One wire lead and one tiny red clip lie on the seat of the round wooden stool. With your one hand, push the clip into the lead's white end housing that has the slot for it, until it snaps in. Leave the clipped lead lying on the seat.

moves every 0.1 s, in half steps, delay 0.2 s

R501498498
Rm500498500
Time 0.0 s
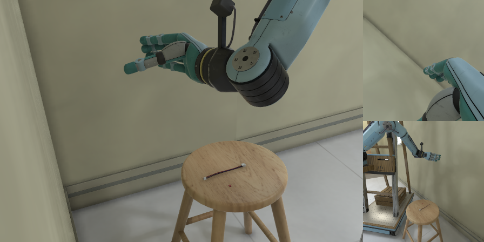C531 R479569422402516515515500599096t515488623i521606624m504606625r487607622l472604602e585512438

Ri498500500m500481499r500489501l500498501
Ri496500500m500456485r500458494l502476507
Ri495500500m502445462r502437467l506446496
Rm502460457r503450448l507440468
Ri498500500m502483470l505462455
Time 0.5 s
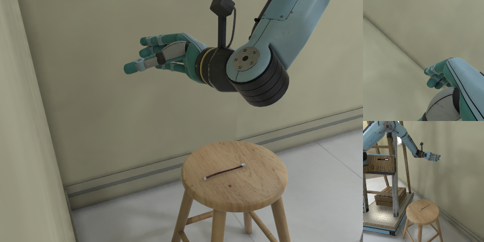C531 R479569422402516515515500599075t515488623i517605624m505552599r489549602l476561605e585512438

Rl501489465
Rm500499494l500500486
Ri499500500m500500495r500501495l500501494
R517518508505500494500t500503501i500496501
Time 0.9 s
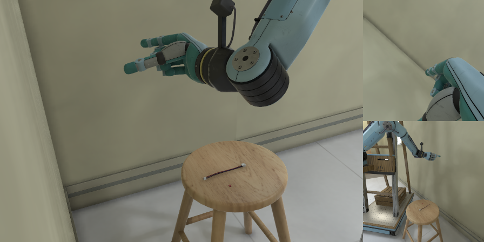C531 R479569422402516515515500599071t515488623i515605624m506543577r490539570l478538562e585512438

R543550522510500480500t500507501i500493501
R568578536516500469500t500510501i500491501
R582594544518498463500t500511500i500491500
R587600548519498462500t500509499i500490496
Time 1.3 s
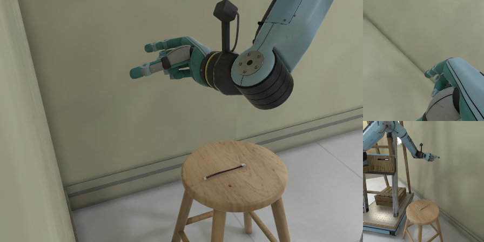C531 R484575425404523516515495599061t515495624i515598625m506544574r490540566l479539560e586511439

R587602548517498460500t500509494i500490491
R586604549516498462500t500510488i500490487
R587604548514498461500t501511484i501491486
R587604548514496461500t501509488i501491491
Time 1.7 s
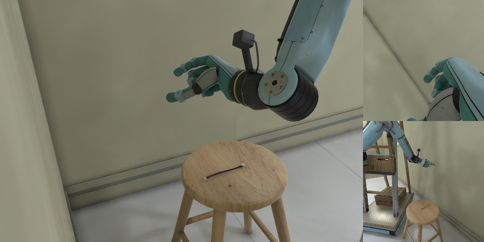C531 R498592432410541518511483598040t516508619i515583616m506544574r490540566l479539560e588512444

R587604548513496460500t500509493i501491496
R587602548513494460500t500510498i501490500
R587602548512494461500t501511499i501489500
R586602549510494460500t501509500i500495500
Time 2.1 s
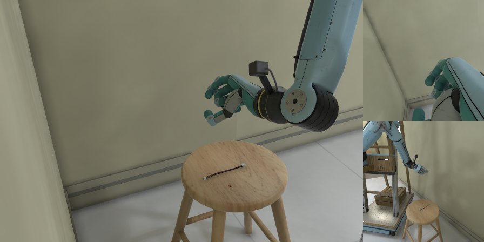C531 R512610440421558519504474596021t516521606i517571608m506543574r490540566l479539560e589515448

R586604549508492459500t501506500i501496500
R584604548508492456500t500497500i501496499
R584604548508490456500t500502497i502488495m500500498r500500497l501501498
R582606547506488455500t500498500i499500500m500501500r500500499l500501500
